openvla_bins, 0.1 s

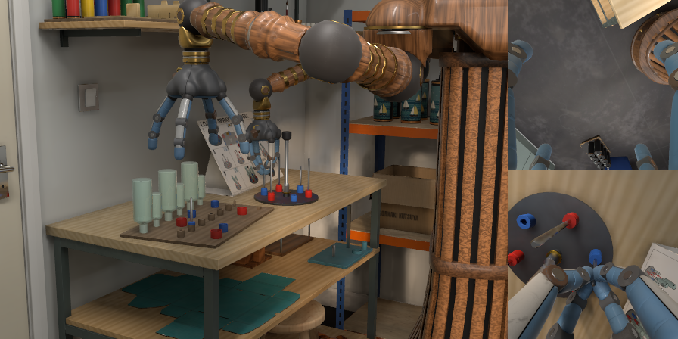R 36 0 2384, 5 98 17, -50 -12 86, 1, tips 0 -10 179, 11 0 179, 0 11 179, -10 0 178. L -127 -56 1507, 0 98 18, 27 -18 95, 195, tips 0 110 179, 110 0 179, 0 -110 179, -110 0 179. Base. Camera 1357, 0 -98 -18

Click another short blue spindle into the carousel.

128 121 127 128 128 128 0 128 125 130 133 128 131 128 133 131 124 128 130 128 128 128 128 128 128 255 128 128 128 128 128 128 128 128 128 128 128 128 128 128 128
